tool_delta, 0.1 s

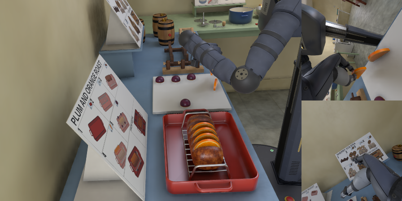R 134 161 1425, -53 35 -77, -83 -5 55, 96, tips 15 -12 123, 21 106 124, 4 106 125, -13 107 122, -28 104 102. L 250 504 1180, 11 81 58, -99 8 7, 0, tips 15 -35 124, 17 -53 126, 7 -44 68, -10 -40 60, -21 -39 55. Base. Camera 591, -3 50 87, 100 6 0

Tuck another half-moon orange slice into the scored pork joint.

R500500500 L510504455496500494500t501493497i501508497m500500497r500499498l500500499 B500500500
